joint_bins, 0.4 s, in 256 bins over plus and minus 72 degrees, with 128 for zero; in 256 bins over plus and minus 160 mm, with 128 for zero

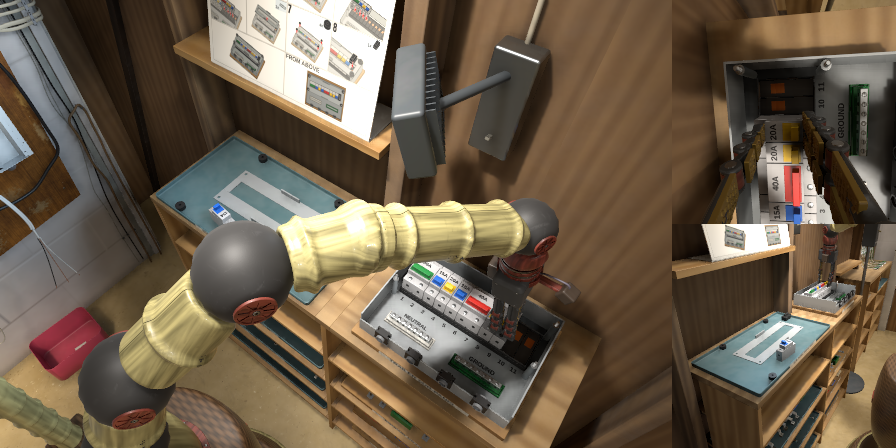R joints 36 20 18 73 -6 60 -118, 582 -425 100, 8 -16 -98, -99 8 -9, 43. Torso joints 14. Base. Camera 65 -386 919, 51 35 -79, 55 -84 -1

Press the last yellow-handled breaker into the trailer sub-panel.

128 127 128 129 128 127 128 107 128 128 128 128
